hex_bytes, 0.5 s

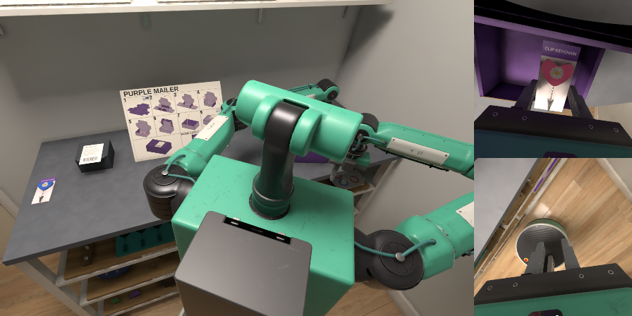R 374 596 568, -1 100 0, 94 1 -33, 30. L 364 634 872, -1 100 0, 100 1 2, 55. Base. Camera 747, 3 67 74, 100 -4 0

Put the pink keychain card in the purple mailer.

7FE7FA7FE800800800BA780D8C5800800800800976800800800
